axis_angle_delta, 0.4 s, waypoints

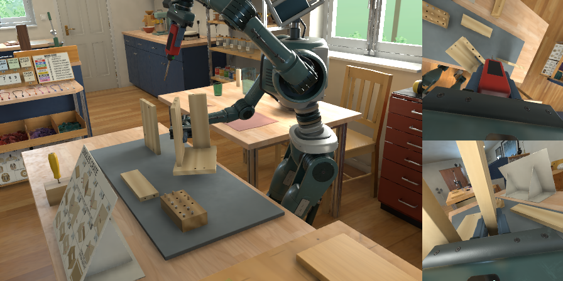R 499 31 149, 0 100 0, 100 0 -3, 18. L 489 50 554, 34 -8 -94, 58 -76 27, 42. Base. Camera 311 1535 737, 4 -93 -37, -100 -2 -5

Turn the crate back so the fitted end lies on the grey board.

right position: 0.0 0.0 -0.5; rotation: 0.95 0.23 -0.23 0.7; gripper: 0.0
left position: -0.1 0.0 0.2; rotation: -0.18 -0.98 -0.04 0.1; gripper: 3.2
base: 0.0 0.0 0.0
